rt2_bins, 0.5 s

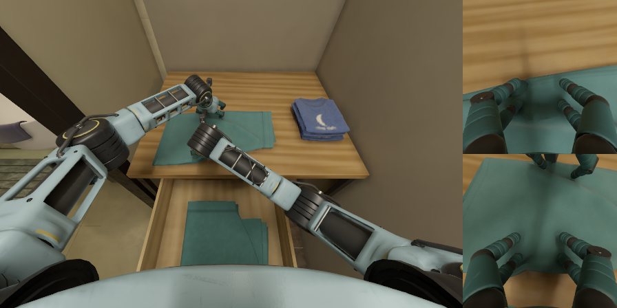R 509 91 197, 56 12 -82, 21 -98 0, 58, tips 19 -37 131, 19 37 131, -19 36 131, -19 -37 131. L 702 83 199, 54 -10 -84, -18 -98 0, 57, tips 19 37 131, 19 -36 132, -19 -37 131, -19 37 131. Base. Head 0 55. Camera 126 1 692, 57 0 -82, 0 -100 0

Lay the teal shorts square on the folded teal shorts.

0 128 128 124 128 128 128 121 128 128 128 128 128 128 128 128 128 128 128 128 128 128 122 128 128 128 125 128 128 128 128 128 128 128 128 128 128 128 128 128 128 128 128 128
